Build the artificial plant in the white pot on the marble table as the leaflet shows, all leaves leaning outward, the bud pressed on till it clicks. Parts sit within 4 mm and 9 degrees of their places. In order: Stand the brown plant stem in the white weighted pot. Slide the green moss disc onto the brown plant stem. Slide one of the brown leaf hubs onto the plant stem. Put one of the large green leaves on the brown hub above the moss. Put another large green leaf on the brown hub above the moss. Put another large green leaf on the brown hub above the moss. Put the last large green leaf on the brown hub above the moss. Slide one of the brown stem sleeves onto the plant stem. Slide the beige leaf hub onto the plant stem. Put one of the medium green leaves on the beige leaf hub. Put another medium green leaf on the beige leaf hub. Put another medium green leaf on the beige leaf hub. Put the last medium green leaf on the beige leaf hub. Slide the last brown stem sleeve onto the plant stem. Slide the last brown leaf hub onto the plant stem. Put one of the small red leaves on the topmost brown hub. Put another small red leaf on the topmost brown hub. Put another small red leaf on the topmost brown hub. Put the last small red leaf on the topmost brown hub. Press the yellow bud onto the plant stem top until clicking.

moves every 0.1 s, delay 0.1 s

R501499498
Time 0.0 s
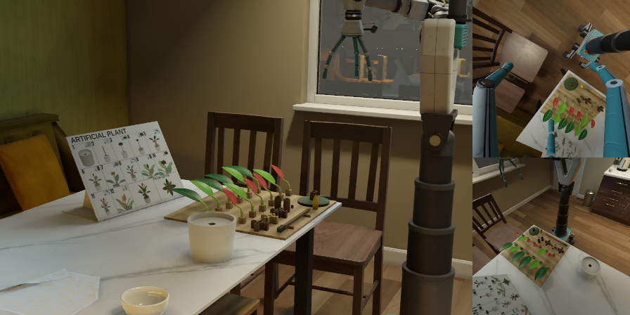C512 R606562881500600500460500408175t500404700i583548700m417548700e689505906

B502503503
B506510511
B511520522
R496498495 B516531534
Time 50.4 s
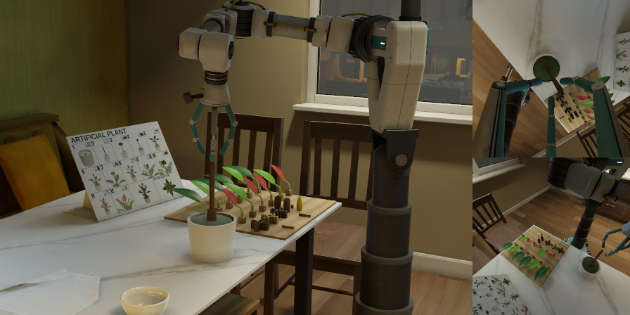C512 R486593701495597523497477597052t500467699i528516700m472516699e503507771

R514488522501503499500
R520502534501504499500t500500501
R525514542501505499500
R528525547501505499500
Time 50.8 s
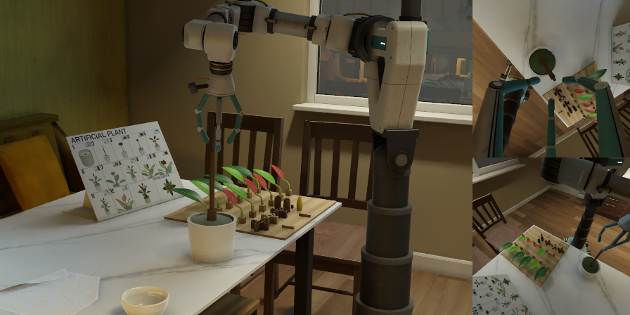C512 R491592711496597524500476597056t500466700i529517700m470517699e506507781

R528533548501506499500e515516544
R528539547501506499500e517516544
R526543545501506499500
R526547543501505499500
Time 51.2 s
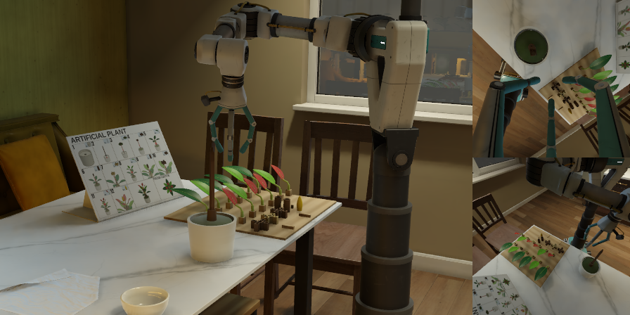C512 R500604728499597525507475597055t500466700i529517700m470517699e511512795

R524549540501505499500
R523551539502505499500
R522553537502505499500
R521555535501505499500
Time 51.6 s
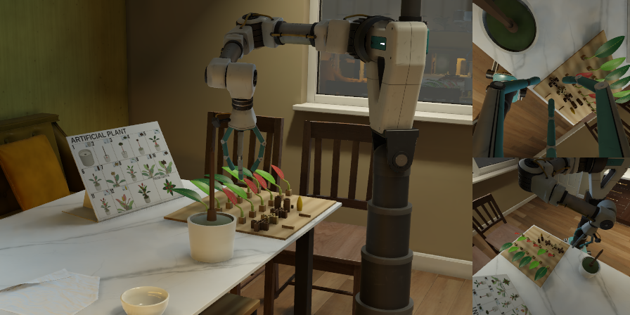C512 R507620740501597526511474596055t500466700i529517700m470517699e515519803

R521556534501506499500e517525522
R520556533501506500500e516523519
R518554531501505500500
R516551527501504500500
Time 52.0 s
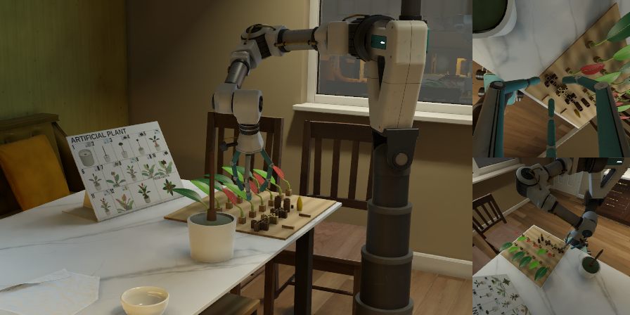C512 R514641754504596527518473594055t500466700i529517699m470517699e521529811

R513543522501503500500
R510533516501502500500
R507521510
R504511504500501500500
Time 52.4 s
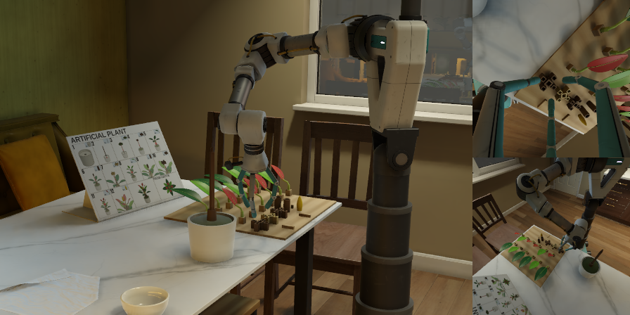C512 R518654761506596528521471594055t500466700i529517700m470517699e524536813

R502503501
hold
hold
hold
hold
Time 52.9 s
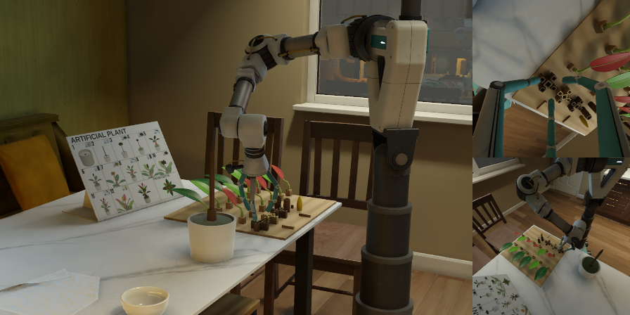C512 R518656761506596528521472593055t500466700i529517700m470517699e524536814

R501506499
R501513498
R501518498
R500519498
R501517499
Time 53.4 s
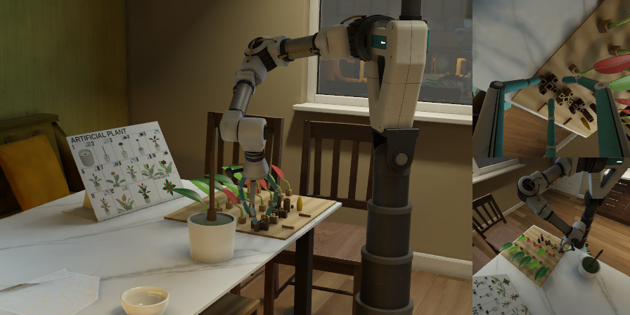C512 R518660761506596528521472593055t500466700i529517700m470517699e523539812

R501514500
R501509500
R501504499
hold
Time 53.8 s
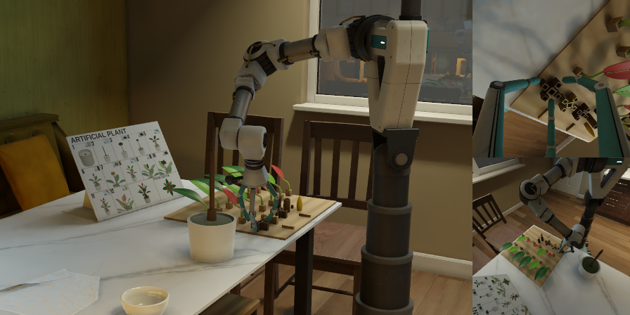C512 R518665761506596528521472593055t500466700i529517699m470517699e523541811

Rt500504500i498499500m502499500
Rt500506500i496498500m504498500
Rt500506500
Rt500506500i496497500m504498500
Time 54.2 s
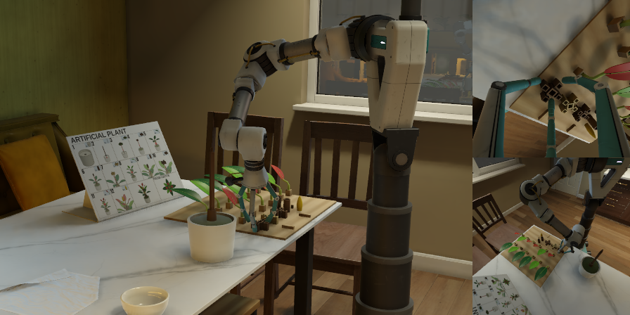C512 R518665761506596528521472593051t500470700i528516700m472517699e523542811

Rt500506500i496497500m504498500
Rt500501499i496497500m499500500
Rt500503499i497499499m502498499
Rt500507498i492496498m508494498
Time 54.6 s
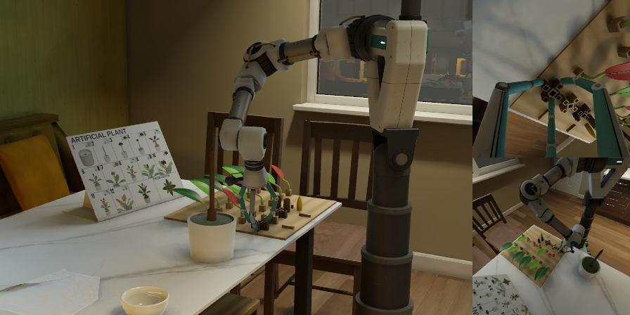C512 R518665761506596528521472593044t500474700i524514700m473516700e523542811

Rt500508498m511494497
R501496499i493495498
R501493499m510494498
R501487499i492496498m508494498e501491504
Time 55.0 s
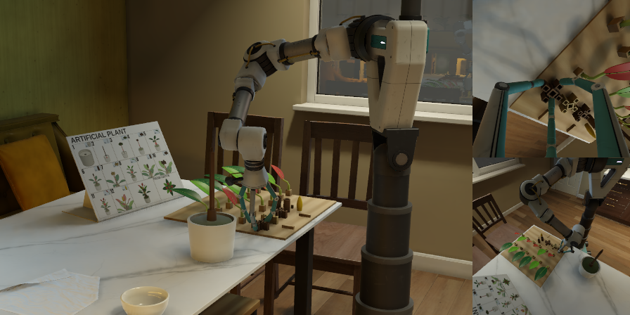C512 R518665761506596528521472593041t500476699i523513699m475516699e523541811

R501483499
R501480499
R502481500
R501487500
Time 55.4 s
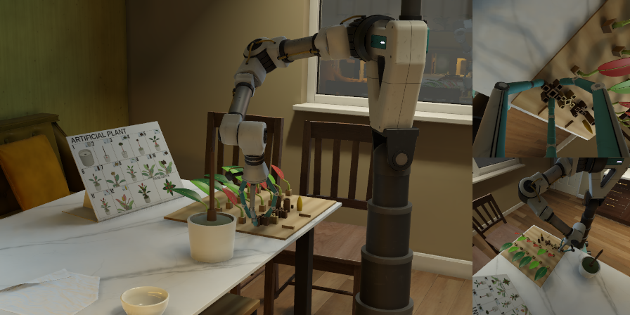C512 R518659761506596528521472594041t500476699i523513699m474515699e523537812

R502493499
hold
hold
hold
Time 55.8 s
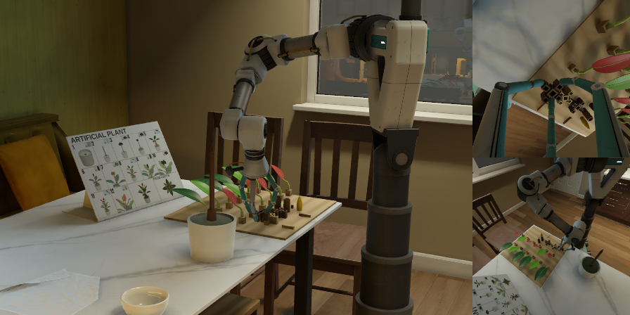C512 R518657761506596528521472593041t500476699i523513699m474515699e524537813

R499489497
R496479494500501500500
R491464488500504500500
R488455483500506500500
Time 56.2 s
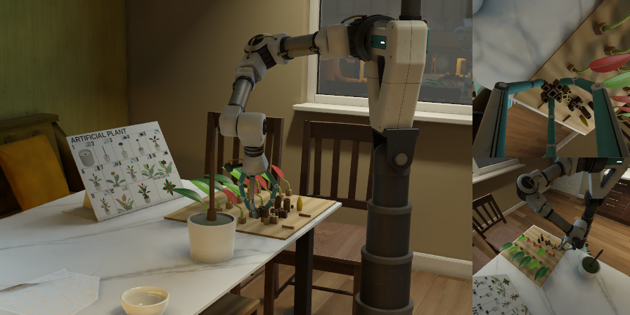C512 R517652759506596528523472593041t500476699i523513699m474515699e524534813

R483445477499508500500e495477497
R480441474499509500500e493474495
R478438471499509500500e490474489
R477438469500509500500e488475486
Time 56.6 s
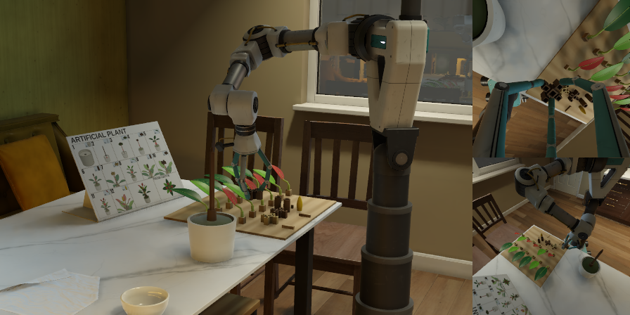C512 R510633751509596526532473591041t500476699i523513699m474515699e521526811

R476439467500509501500e487475484
R475440466500510501500
R474442465500510500500
R473443463500510500500
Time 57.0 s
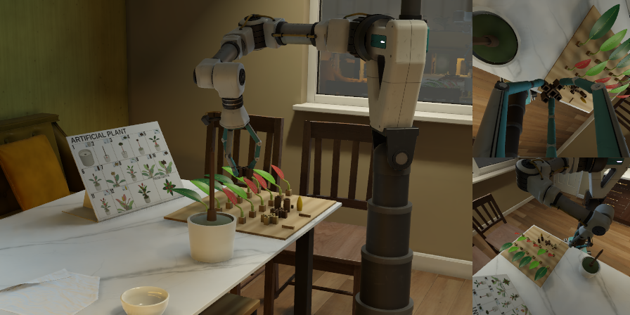C512 R502612740511596524542473587041t500476699i523513699m474515699e516518804

R471445461500509500500
R470447459500509500500
R469450457500510500500
R469454455500510500500t500506499i492497498m509495498
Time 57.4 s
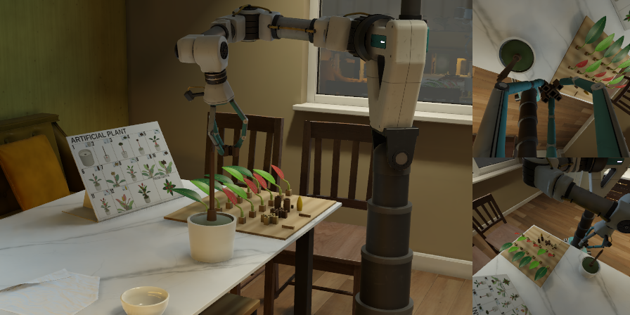C512 R492594726514596523551473581041t500476699i523513699m474515699e510511792

R469461455500510501500
R472469458500509501500e487486458
R479480464500507501500
R486491471500505501500
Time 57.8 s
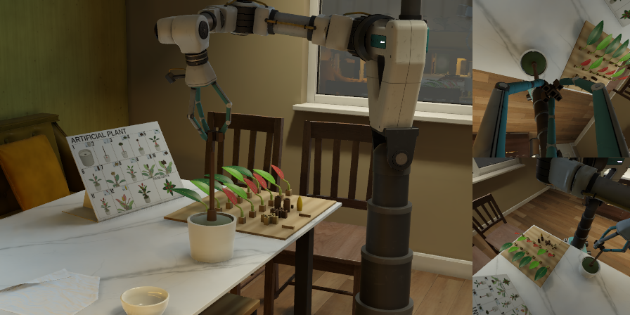C512 R482584713516596521559473576041t500476699i523514699m474516699e506507781

R497503483500503500500
R504510493
R507511499
R506507500
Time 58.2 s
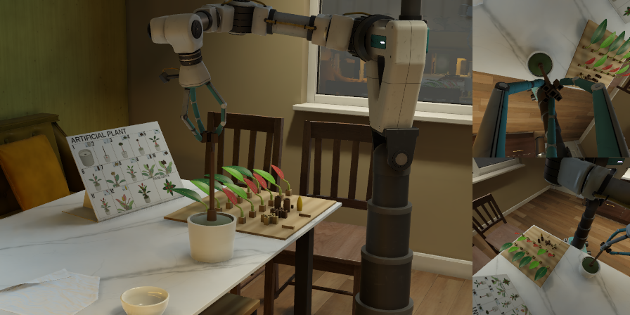C512 R481585708517596521562473574041t500476699i523514699m474516699e504507774

hold
hold
hold
hold
R502501500499501501500
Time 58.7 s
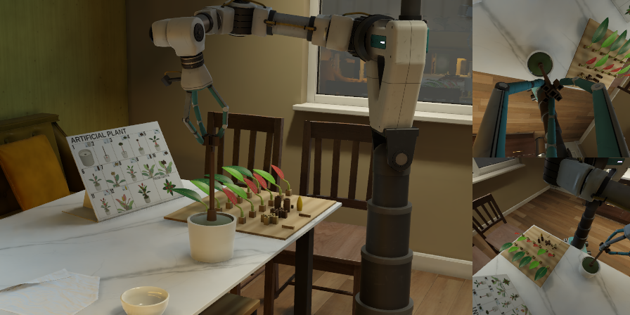C512 R482586708517596521562473574041t500476699i523514699m474516699e504508774

R501503500
R501505500499501500500
R501506500
R501507499
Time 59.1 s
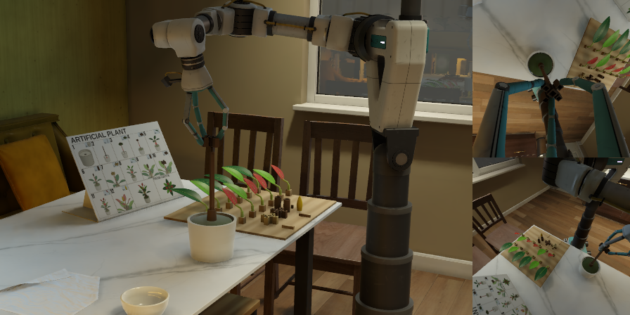C512 R482588708516597520563474573041t500476699i523514699m474516699e504508775

R502507499
R502506499
R502506499
R501506499
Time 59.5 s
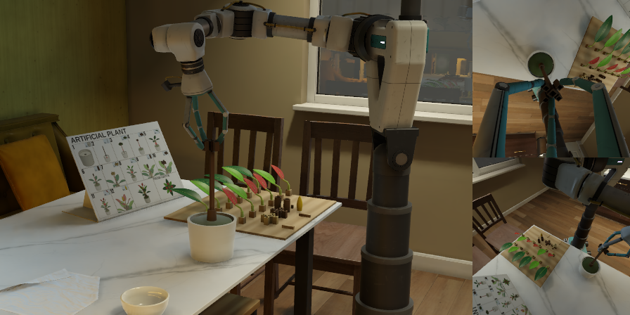C512 R482590708517597520563474573041t500476699i523514699m474516699e504510775

R501506499
R501506499
R501505499
hold
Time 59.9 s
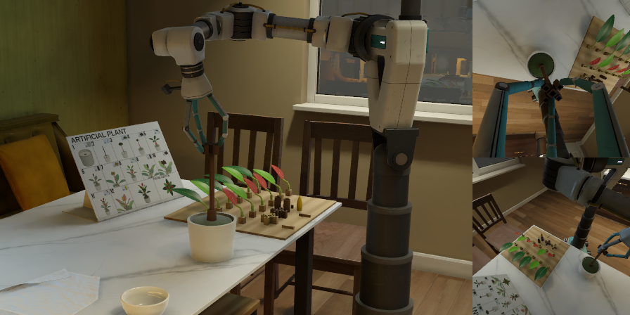C512 R482593708517597520563474573041t500476699i523514699m474516699e504511775

hold
hold
hold
R502507499
R502516499
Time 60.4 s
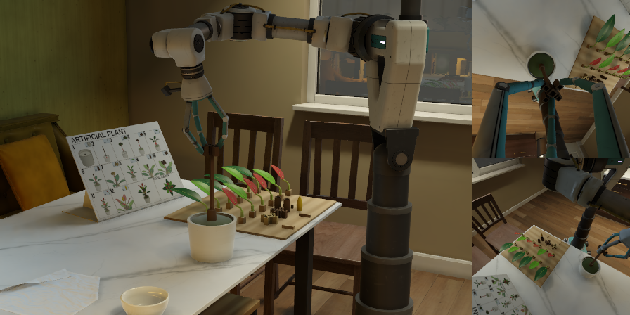C512 R482593708517597520563474573041t500476699i523514699m474516699e504511775

R502526499
R502531499
R501535499
R502536499
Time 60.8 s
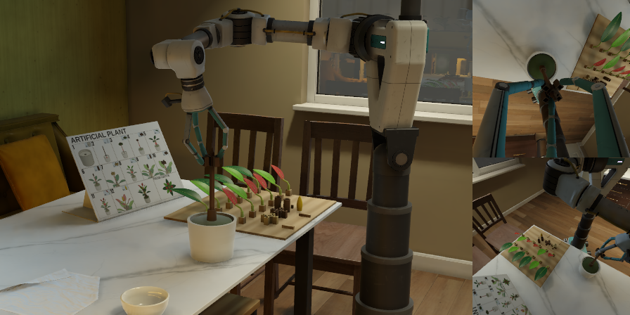C512 R482604708517597520563474573041t500476699i523514699m474516699e503517774

R502537499
R502537499
R502537499
R501537499
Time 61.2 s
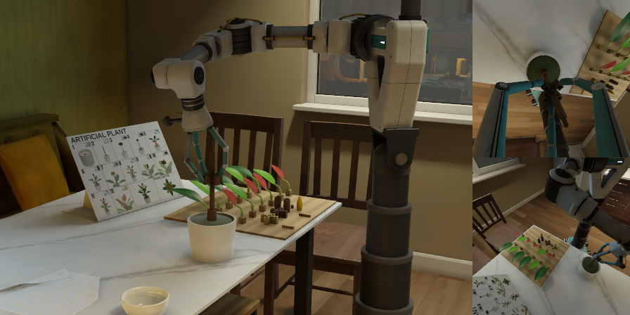C512 R482615708517597520563474573041t500476699i523514699m474516699e503522773

R501537499e499517493
R501535499e500515495
R502530499e500515495
R502523499
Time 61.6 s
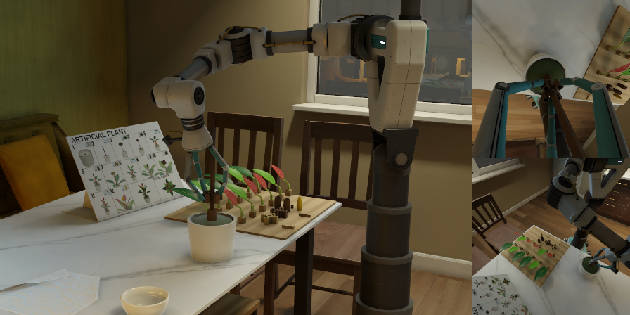C512 R482628708517597520563474573041t500476699i523514699m474516699e502528771

R502513499
hold
R501500499
hold
hold
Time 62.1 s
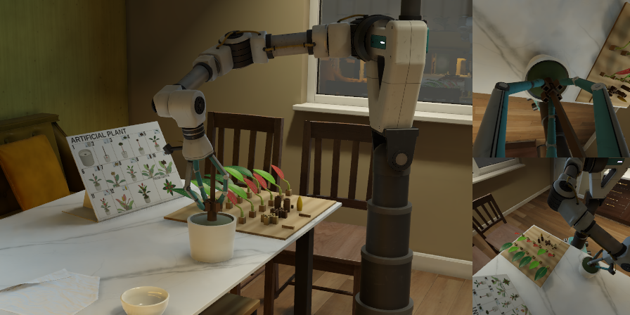C512 R482633708517597520563474573043t500475700i523514699m474516699e503531770

Rt500502500i496499499m505497499
Rt500499500i500499500m500500501
Ri501500500m499500500
Rt500498500i501501500m499501500
Rt500498500i502501500m498501499
Rt500497500i502502500m498501500
R501499499t500493500i504502500m495502500
Ri504502500m497501500
Rm499500500
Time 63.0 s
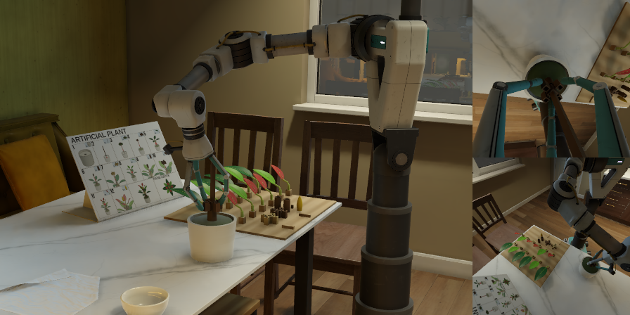C512 R482633708517597520563474573053t500469699i527516700m470518699e503531770

Rm501499500
R501496499t500499500
R501490498m501499500
R500482496
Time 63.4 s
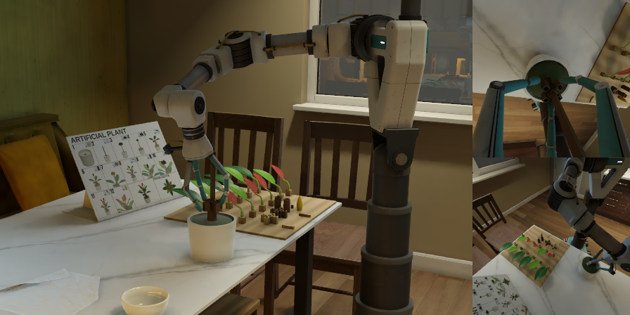C512 R482632708517597520563474573056t500466699i529517700m470518699e503531770

R498474494
R497468493
R495463492
R495462492
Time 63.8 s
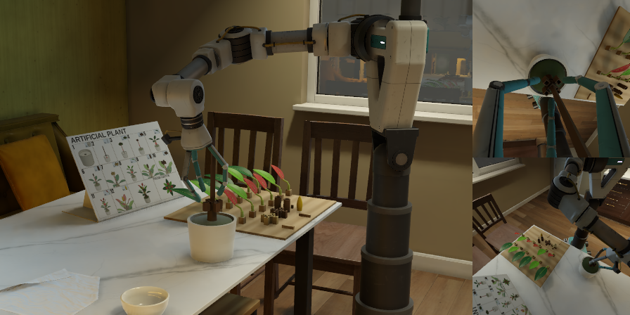C512 R481624706517597519563474573056t500466699i529517700m470517699e502528770

R495464492
R496466493
R495465493
R494460494t500506500i495497500m505497500
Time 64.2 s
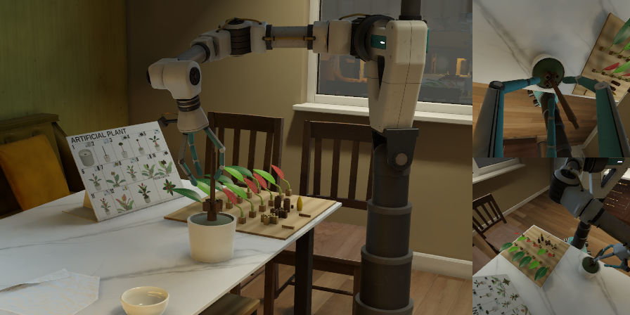C512 R479611704517597519563474573056t500466699i529517700m470517699e502521769

R493454495t500511500i490494500m509494500
R492451500t500512500i490494500m510494500
R492450505t500512500i490494500m510494500
R492457515500498500500t500502500i499499500m501500500
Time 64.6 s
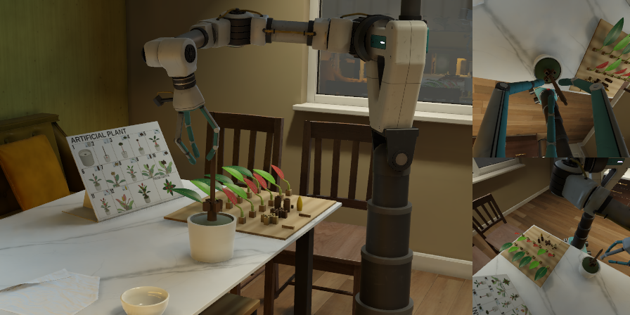C512 R476595703517597519563474573030t500479699i519511700m481511699e502513769

R494468524500495499500t500505498i493496498m506497498
R496483534499490497500t500502500i498499500m502499500
R498498540497485496500t500504500i496498500m503498500
R500510545496481495500t500502501i498499501m502499501e511504538
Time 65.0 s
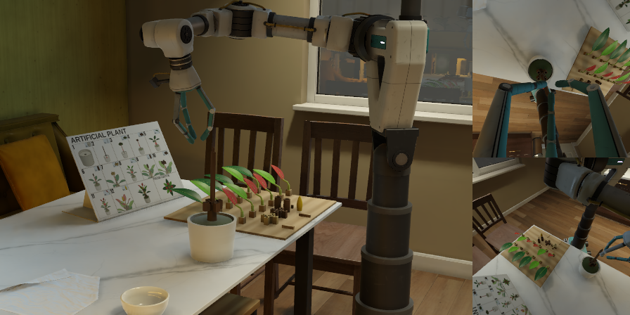C512 R474588713517597520555474579021t500483699i514509699m485509699e504510777

R501520547496479495500t500499500i500499500m500500501
R503527548496478495500t500504499i494497498m506497498
R504533548496477495500t500501500i499499500m501499500
R504536548496477495500t500502499i497498499m504498499
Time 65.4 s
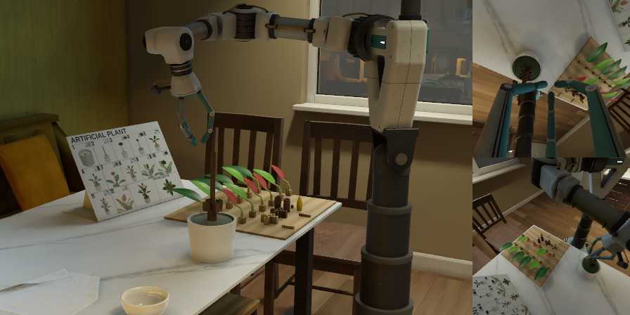C512 R474596730518597519531476592013t500486699i510506698m488507698e509513790

R504538547496477495500t500505499i494496498m507496498
R505539545495478495500t500500501i499500500m501500500
R505542544495478495500t500503500i496498499m503498499
R505543543495477495500t500497501i505503502m495503502
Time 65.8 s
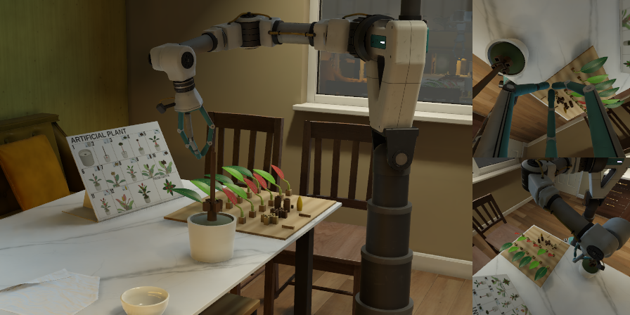C512 R475610746519596518505480598009t500488699i508505698m491505698e514520802

R505544543496477495500
R505544542496477495500t500497501i505503502
R505544541495478495500
R505545540495477496500
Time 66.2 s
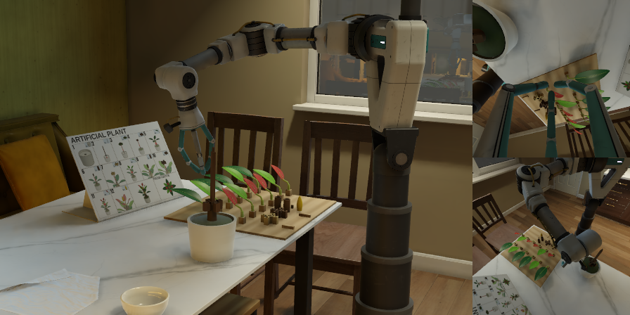C512 R476623759520596519480485597015t500486699i512507699m488507699e518525807

R505546539495477496500e512515514
R504544536495479496500e510516510
R503541532496481496500
R503535526497485497500
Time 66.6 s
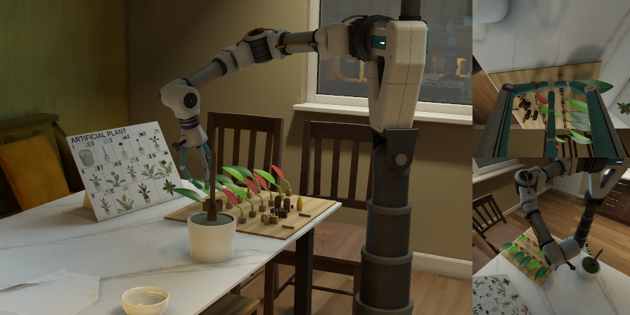C512 R477641774521596518453494588016t500486700i512507700m488507699e523532813

R503529520498490499500
R502519512
R501510506
hold
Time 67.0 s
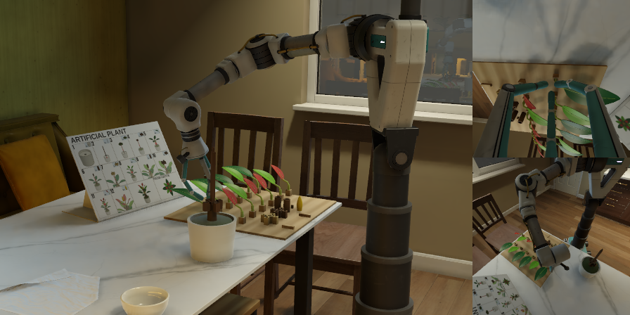C512 R477649779520596518446496584016t500486700i512507700m488507699e524535814

R501499499500500500500
hold
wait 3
R503508502501499500500
R505517505501499499500
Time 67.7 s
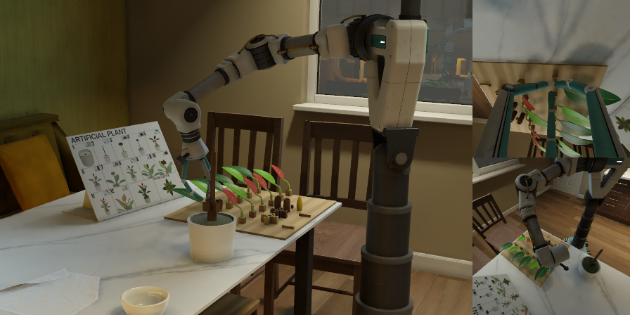C512 R477650779520596518445496584016t500486700i512507700m488507699e524536814

R505523508
R503522509
R502519508501500500500
R501515507
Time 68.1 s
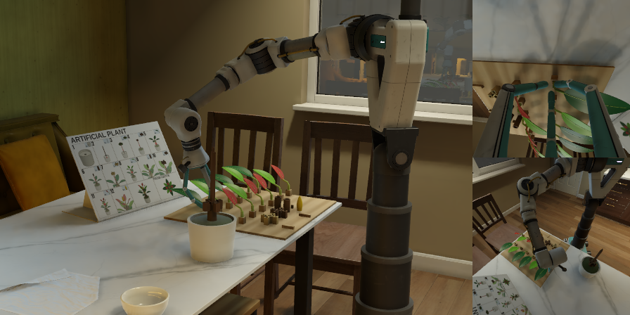C512 R478658783522596519445496583016t500486700i512507700m488507699e524540812

R500509504
R500505502
R501501500
hold
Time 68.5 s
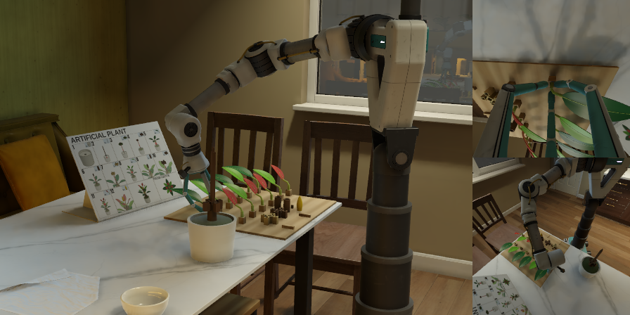C512 R478661784522596519445496583016t500486700i512507700m488507699e524541812

hold
Rt500505500i495497500m504498500
hold
Rt500505500m504497500
Rt500505500i495497500m504497500
